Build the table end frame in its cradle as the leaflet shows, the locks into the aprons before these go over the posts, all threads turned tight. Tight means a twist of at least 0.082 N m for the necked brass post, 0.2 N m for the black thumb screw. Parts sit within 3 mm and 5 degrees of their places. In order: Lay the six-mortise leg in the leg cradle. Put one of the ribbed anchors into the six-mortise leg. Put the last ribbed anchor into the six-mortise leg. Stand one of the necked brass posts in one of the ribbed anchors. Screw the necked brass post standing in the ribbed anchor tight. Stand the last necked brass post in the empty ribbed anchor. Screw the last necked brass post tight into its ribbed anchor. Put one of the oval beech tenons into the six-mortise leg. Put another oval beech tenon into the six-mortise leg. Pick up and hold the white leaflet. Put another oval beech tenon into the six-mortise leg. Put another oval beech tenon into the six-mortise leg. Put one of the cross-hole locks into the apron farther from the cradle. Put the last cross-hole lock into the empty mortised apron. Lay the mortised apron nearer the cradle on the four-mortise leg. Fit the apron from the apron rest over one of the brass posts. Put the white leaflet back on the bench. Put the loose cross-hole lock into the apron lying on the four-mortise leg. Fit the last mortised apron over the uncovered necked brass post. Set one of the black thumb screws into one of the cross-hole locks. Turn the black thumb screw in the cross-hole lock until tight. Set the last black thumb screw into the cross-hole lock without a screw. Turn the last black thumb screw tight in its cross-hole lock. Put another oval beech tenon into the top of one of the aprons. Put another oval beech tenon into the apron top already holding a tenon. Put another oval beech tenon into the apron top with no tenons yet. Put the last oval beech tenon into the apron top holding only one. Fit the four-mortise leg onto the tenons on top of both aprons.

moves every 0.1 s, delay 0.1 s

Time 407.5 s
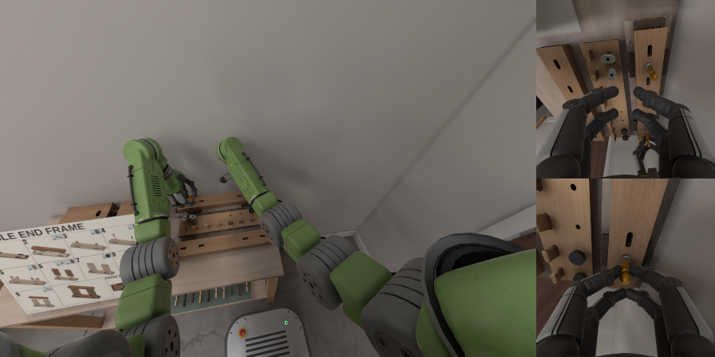C548 R480660377520598507470500596005t518490646i518511646m482505643r482495644e511609309 L423645353521598502494499600019t519518646i518482646m482482646r482518646e435608283

Rt500518491i500473486m500481490r500519490
R504501500500500500500i500474486m500482490
Rt500517491r500518490
Ri500475487m500482491
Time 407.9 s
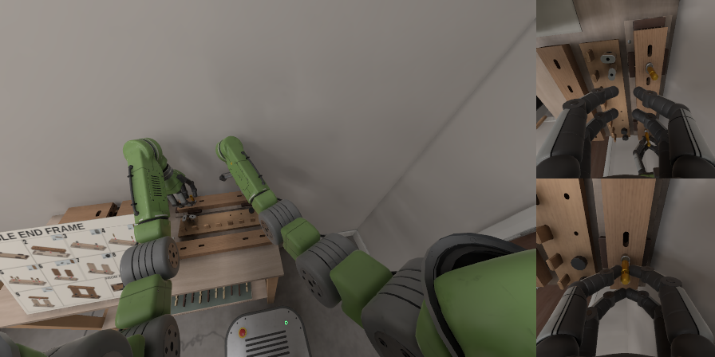C548 R480660377520598506476499597005t519489646i518511646m482505644r482495644e511608310 L423645353521598502494499600019t519518646i518482646m482482646r482518646e435608283

Rt500513494i500480491m500487493r500514493
R503500500500498500500t500505498i500493497m500495498r500505498
R503499500500496500500t500499500i500501500m500501500r500499500
R503499500500494500500t500499500m500501500r500499500
R502499500500489500500t500499500i500502500m500501500r500498500
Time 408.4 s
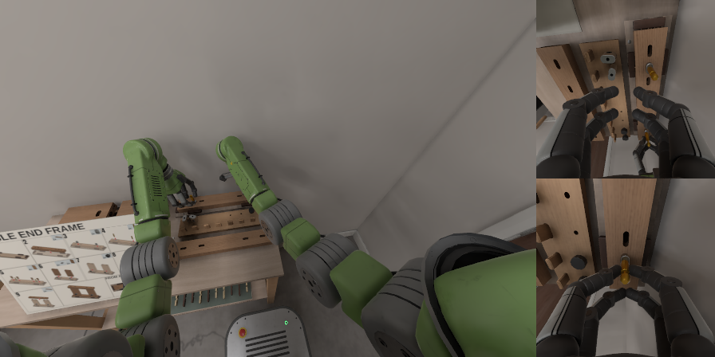C548 R480659377520598506474499597007t519488646i518511646m482507644r482494644e511608309 L423645353521598502494500600019t519518646i518482646m482482646r482518646e435608283

R500499502500472500500t500498500i500502500m500502500r500498500
R497498503500454500500t500495500i500506500m500506500r500494500
R496499503500444500500m500508501r500492501
R495499503500442500500m500508502r500492502
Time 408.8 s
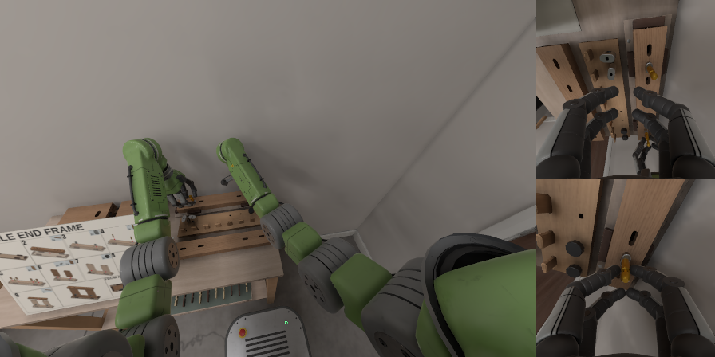C549 R480659378517598513440500580013t519485646i518514647m482509644r482491644e512611307 L423645352521598502494500600019t519518646i518482646m482482646r482518646e435608282

R495499502500442500500m500506502r500494502
R494499501501441500500
R494500499501441500500r500498501
R494499498500442500500
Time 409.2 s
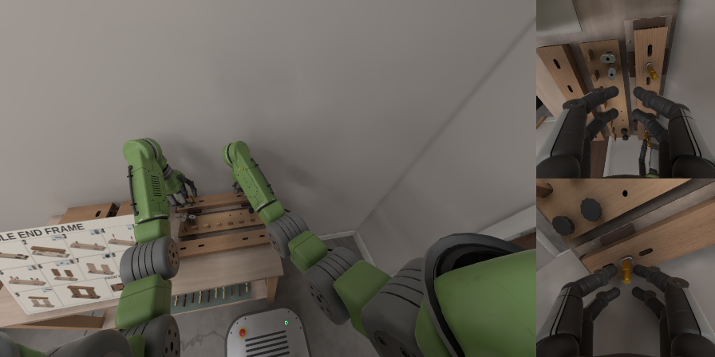C549 R476659380502598521400500510020t519482646i518518647m482517646r482483646e516616303 L423645353521598502494500600019t519518646i518482646m482482646r482518646e435608282

R495498497500442499500r500499500
R495499495500442499500m500501500
R496500494500442500500
R497500493500442500500
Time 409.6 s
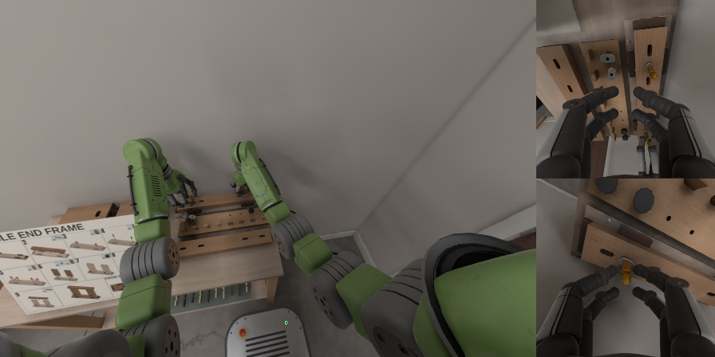C549 R473659379487598516426501433020t519482646i518518647m482518646r482482647e519616303 L423645353521598502494500600019t519518646i518482646m482482646r482518646e435608282

R498499493500441500500
R499498493500445500500
R500499495500465501500
R501499497500486501500
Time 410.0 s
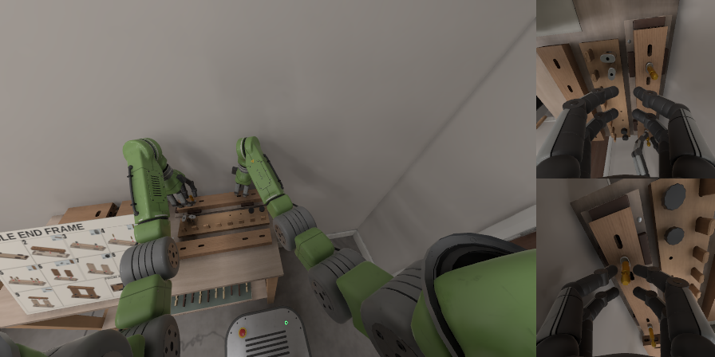C549 R472659376480598501498501400020t519482646i518518647m482519646r482482646e520611307 L423645353521598502494499600019t519518646i518482646m482482646r482518646e435608282

hold
hold
hold
hold
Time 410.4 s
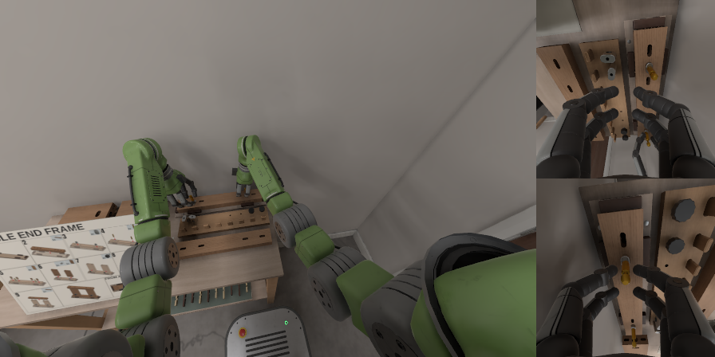C549 R472659375479598498510501401020t519482646i518518647m482519646r482482646e520611308 L423645352521598502494500600019t519518646i518482646m482482646r482518646e435608282

Rt500504500i500495500m500496500r500505500
R500499499
Rt500504500i500495500m500496500
Rt500504500i500495500m500496500r500505500
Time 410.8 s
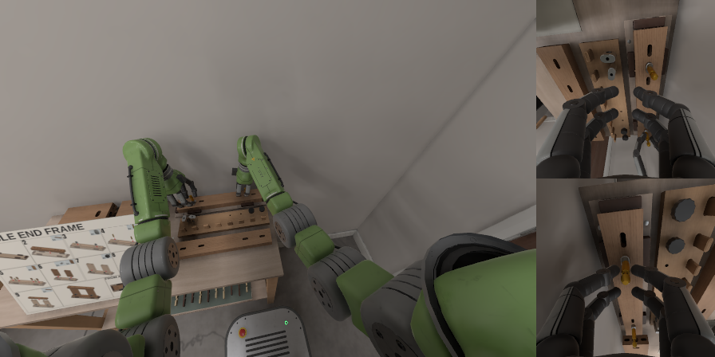C549 R471659375479598498510501401013t519485646i518515647m482516646r482486647e520611308 L423645352521598502494500600019t519518646i518482646m482482646r482518646e435608282

Rt500504500i500495500m500496500r500504500
Rt500504500i500499500m500496500
Rt500505498i500491496m500493497r500507497
Rt499515492i500477488m500480490r500521489
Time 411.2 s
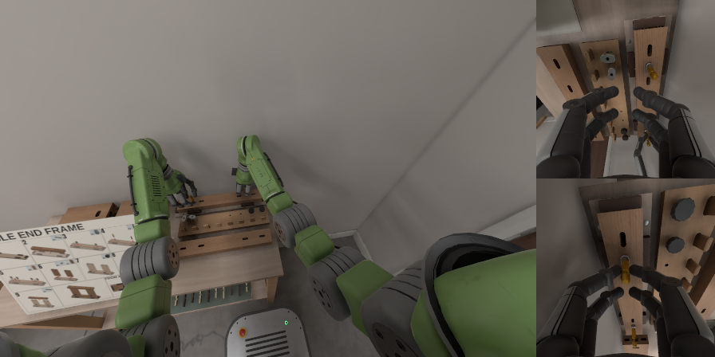C549 R471659375479598499510501401009t519488647i518513647m482511646r482490646e520611308 L423645353521598502494500600019t519518646i518482646m482482646r482518646e435608282

R502500500500513500500t499522487i500467479m500471482r500529481
R502500503500536500500t500519489i500470483m500478487r500522486
R503500505500553500500t500519490r500522487
R504500505500559500500t501520490i500469483m500477487r500523487
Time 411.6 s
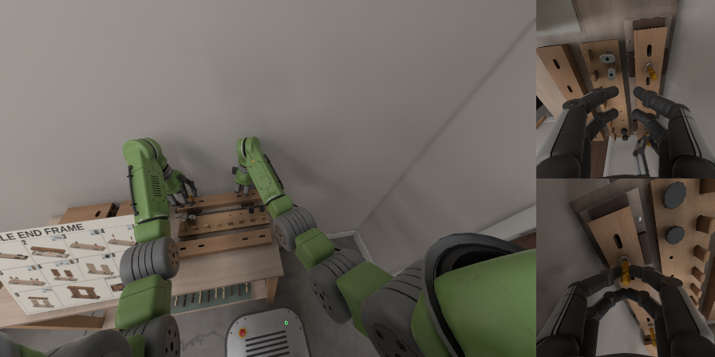C549 R472660376480598505478500402005t518490645i518511646m482506643r482496643e521613306 L423645352521598502494500600019t519518646i518482646m482482646r482518646e435608282

R506500505500560500500t500522489i500467481m500475485r500525485
R507500504500560500500
R508500503500560500500t500521489i500468482m500476486r500524485
R509500502500560501500t500520490i500469483m500477487r500523487
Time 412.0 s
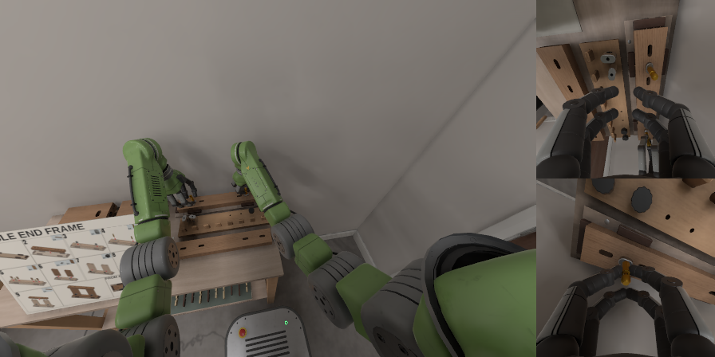C549 R474660379490598519412501452005t518490646i518511646m482506643r482496643e519617303 L423645353521598502494500600019t519518646i518482646m482482646r482518646e435608282

R509500500501560501500t500519490i500470484m500478488r500522487
R509500499500560500500t500518491i500471485m500479489r500521488
R509500497500560500500t500517491i499472485m500480489r500520488
R509500496500560500500m500481489r500519489
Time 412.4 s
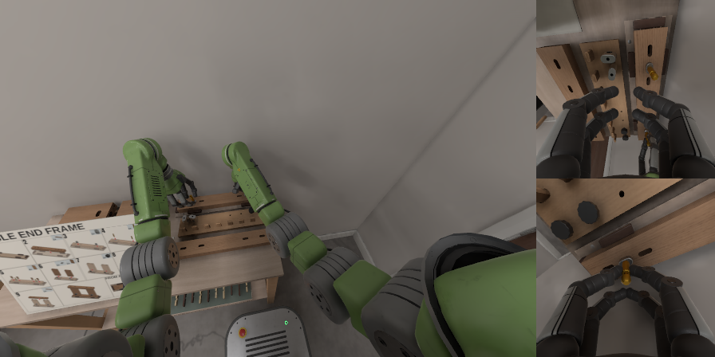C548 R477660380507598520406500535005t518490646i518512646m482506644r482496644e516616304 L423645353521598502494499600019t519518646i518482646m482482646r482518646e435608283

R508500495500560500500t500516492i499473486m500481490r500518490
R507500494500560500500m500482490
R506500495500547500500i499474487
R504500497500525500500t500516492i499474487
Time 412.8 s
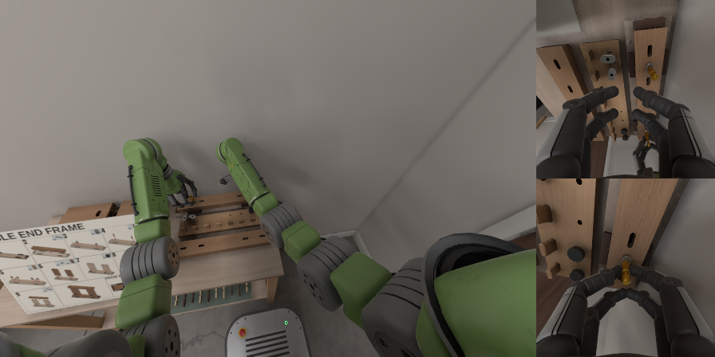C548 R480660377520598508464500593005t519490646i518511646m482506644r482496644e512610308 L423645353521598502494499600019t519518646i518482646m482482646r482518646e435608283

hold
hold
hold
R503499500500498500500t500509497i500487495m500491496r500509496
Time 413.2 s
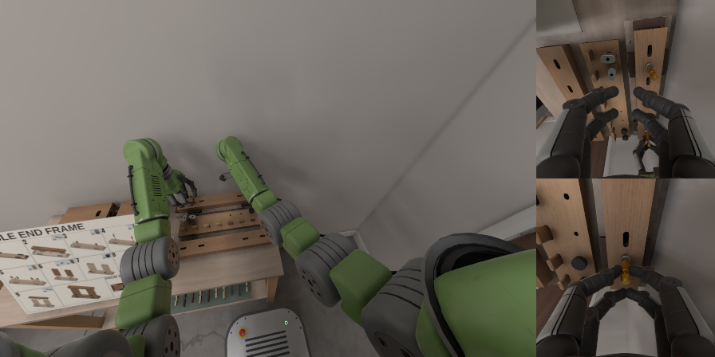C548 R480660377520598505476500597005t519489646i518511646m482506644r482496644e511608310 L423645353521598502494499600019t519518646i518482646m482482646r482518646e435608283

R503499500500496500500t499500500i500499500m500499500r500501500
R503499501500494500500t500499500i500501500m500501500r500499500
R502499501500489500500t500499500i500501500m500501500r500499500
R500499502500471500500t500499499i500502499m500502499r500498499
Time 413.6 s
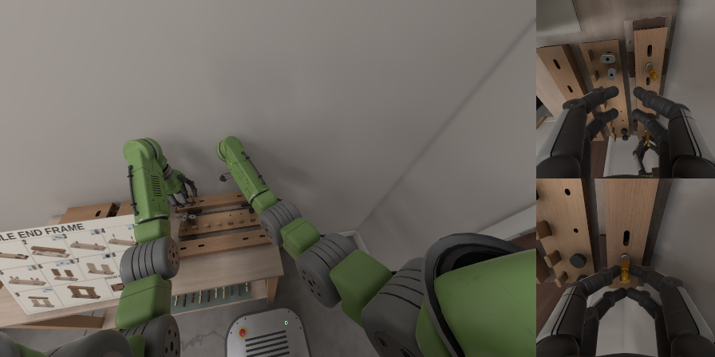C549 R481660377520598506471500596009t519487647i518512647m482508644r482494645e511609309 L423645353521598502494500600019t519518646i518482646m482482646r482518646e435608282

R498499503500453500500t500498499i500503499m500502499r500498499
R496499503500443500500t500495500i500505500m500506501r500492501
R495499503500442500500m500508502r500491502
R494499502500442500500r500491502
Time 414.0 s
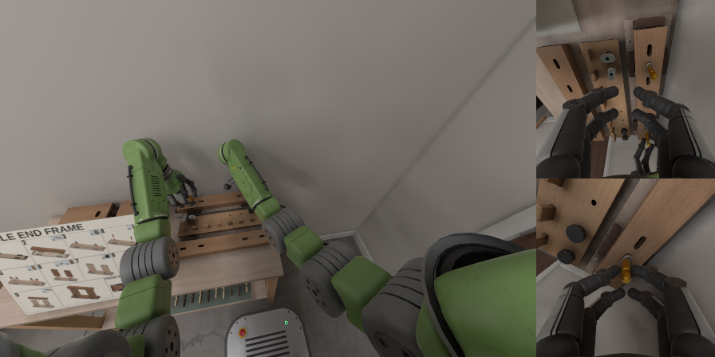C549 R478659379512598517418500558016t519484646i518516646m482511644r482490644e513613306 L423645352521598502494500600019t519518646i518482646m482482646r482518646e435608282

R494499501500442500500i500502500m500505501
R494499499500442500500m500503501
R494499498500442500500i500501500r500498501
R495499497500442500500
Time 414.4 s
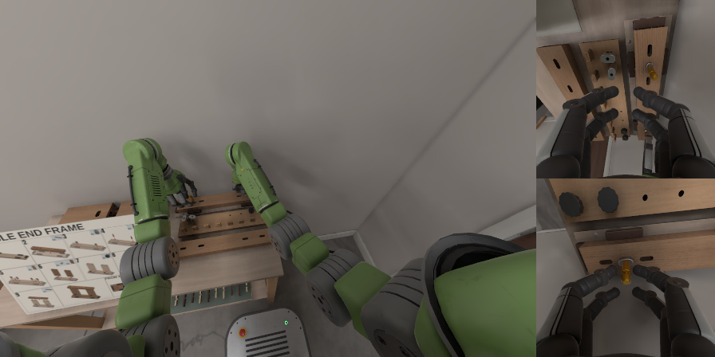C549 R475659379496598521402501479020t519482647i518518646m482518646r482483646e517617303 L423645353521598502494500600019t519518646i518482646m482482646r482518646e435608282

R495499495500441500500
R496500494500442500500
R497499493500442500500
R498499492500442500500
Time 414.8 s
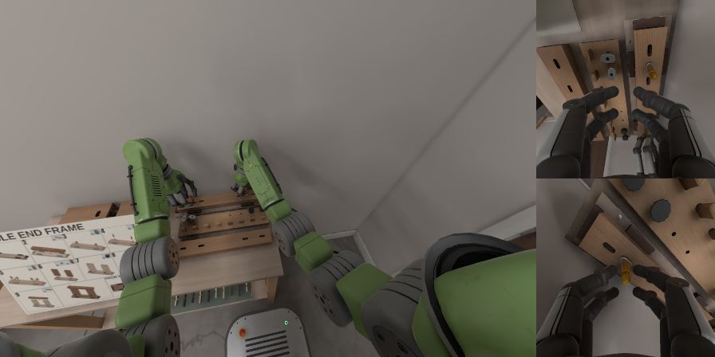C549 R472659378483598511450501414020t519482647i518518646m482518646r482482647e520616304 L423645353521598502494500600019t519518646i518482646m482482646r482518646e435608282

R499499492500445500500
R500499495500464500500e499485508
Re500491504
hold
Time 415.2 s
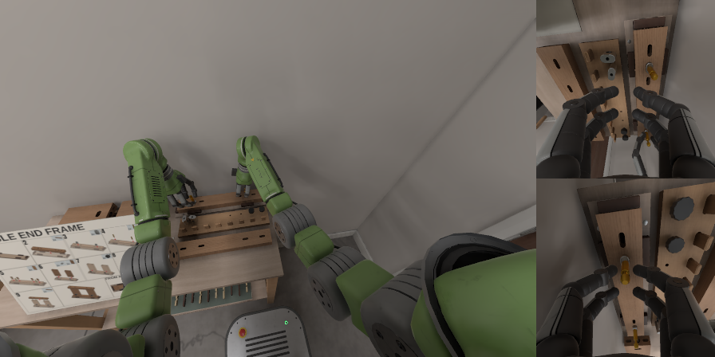C549 R471660375480598498510500400020t519482647i518518646m482518646r482482647e520611308 L423646352521598501495500600019t519518646i518482646m482482646r482518646e435609282

hold
hold
hold
Rt500505500i500496500m500496500r500505500
hold
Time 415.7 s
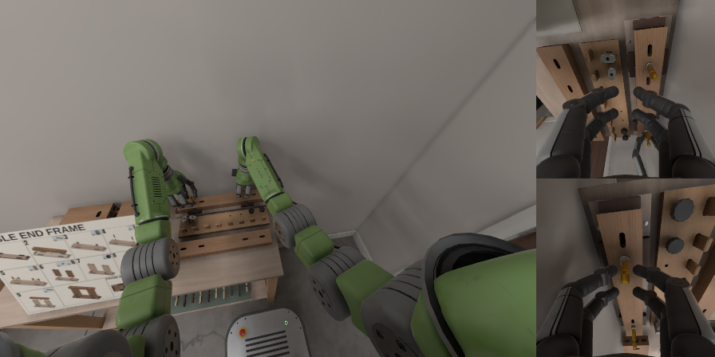C549 R472660375480598499510501400020t519482647i518518646m482518646r482482647e520611308 L423646353521598502494500600019t519518646i518482646m482482646r482518646e435609282

Rt500505500i500495500m500496500r500505500
R501498499t500505500i500495500m500496500r500505500
Ri500495500m500496500r500504500
Rt500501500i500498500m500498500r500501500
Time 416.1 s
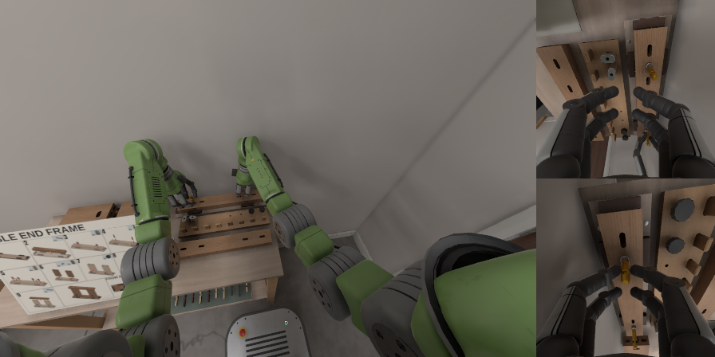C549 R472660375480598499510500400010t519487647i518514647m482514646r482487647e520611308 L423646352521598502494500600019t519518646i518482646m482482646r482518646e435609282

Rt500511495i500485493m500486494r500514493
Rt500520489i500473485m500475486r500526485
R501500500500512501500t500521488i500471483m500475485r500526484
R502500503500535501500t499520490i500473486m500480489r500521489
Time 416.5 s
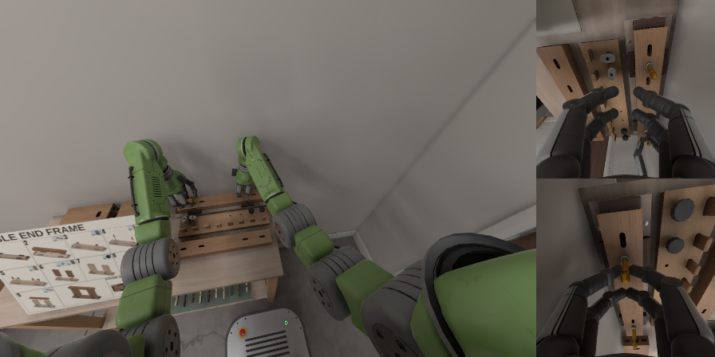C549 R472660375480598498510500400006t519489646i518511646m482506644r482495644e520611308 L423646352521598502494500600019t519518646i518482646m482482646r482518646e435609282

R503500505500553500500t499518491r500520489
R504500505500559500500t500517492i500475488m500482491r500518491
R505500505500560500500t500518491i500473485m500480489r500521488
R506500504500560500500i500473486r500520489
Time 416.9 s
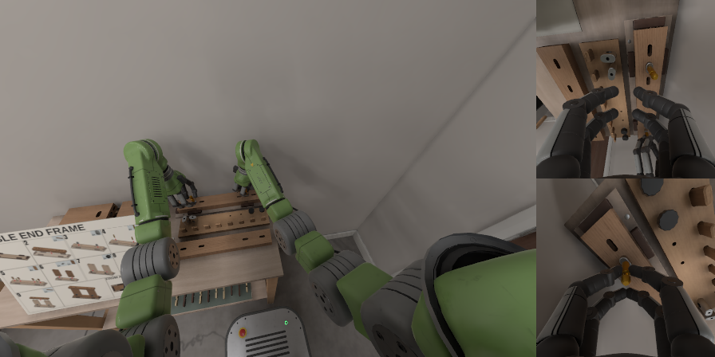C549 R472661378482598511449500414005t518490646i518511646m482506644r482496644e520616304 L423646352521598502494500600019t519518646i518482646m482482646r482518646e435609282

R507500503500560500500i500474487m500481490r500519490
R508500502501560500500t500517492i500475487m500482490r500518490
R509500501501560500500
R509500500500560501500t500516492i500476488m500483491r500517490
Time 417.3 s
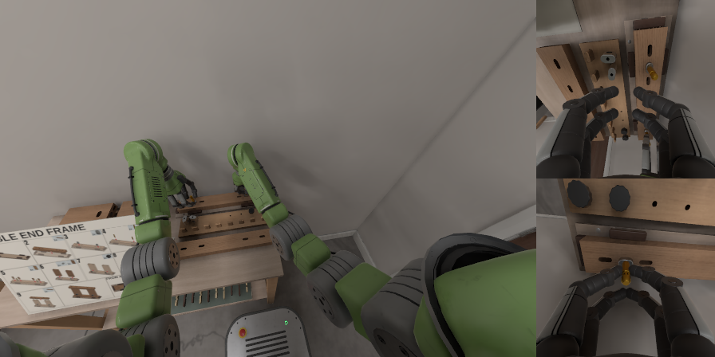C548 R475661379497598521402500482005t518490646i518511646m482506644r482496644e518617303 L423646353521598502495499600019t519518646i518482646m482482646r482518646e435609283

R509500498500561501500
R509500497500560500500t500515493i500477489m500484492r500516492
R508500496500560500500
R507500495500560500500i500478489
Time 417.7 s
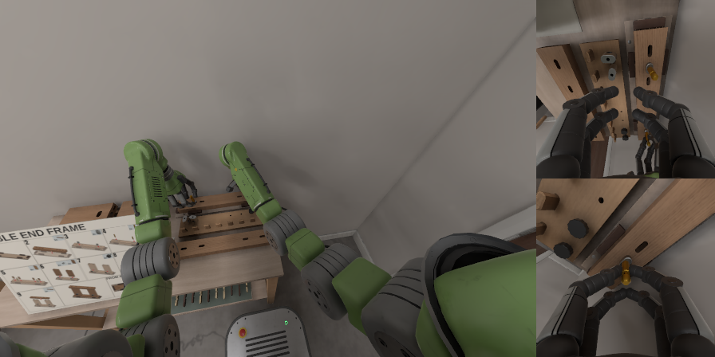C548 R479661379513598517422500563005t519490646i518511646m482506644r482496644e513614306 L423646353521598502494499600019t519518646i518482646m482482646r482518646e435609283

R506500495500547500500
R505500497500525500500
Rt500515493i499479490m500485493r500514492
Ri499480490m500486493
